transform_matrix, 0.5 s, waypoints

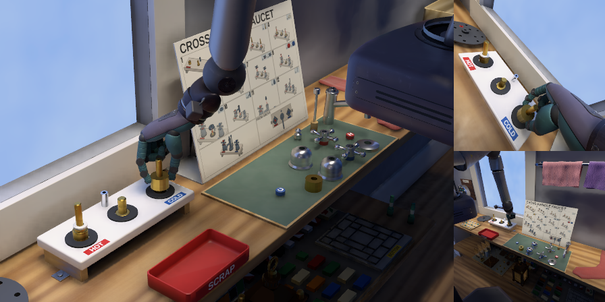R 529 185 87, -4 8 -100, 83 56 1, 12, tips 2 28 125, 27 66 126, 6 45 69, -10 41 62, -22 41 56. Base. Camera -370 872 734, 64 -61 -47, -69 -73 1
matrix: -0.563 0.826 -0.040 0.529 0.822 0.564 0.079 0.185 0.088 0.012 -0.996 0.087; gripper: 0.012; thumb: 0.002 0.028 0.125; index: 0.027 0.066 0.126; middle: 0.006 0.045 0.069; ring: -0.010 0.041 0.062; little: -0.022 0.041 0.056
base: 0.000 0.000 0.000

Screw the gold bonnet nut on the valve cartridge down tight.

matrix: -0.560 0.828 -0.042 0.529 0.823 0.561 0.087 0.184 0.096 0.014 -0.995 0.088; gripper: 0.003; thumb: 0.017 0.025 0.125; index: 0.015 0.069 0.126; middle: 0.006 0.045 0.068; ring: -0.010 0.041 0.061; little: -0.021 0.041 0.055
base: 0.000 0.001 0.000
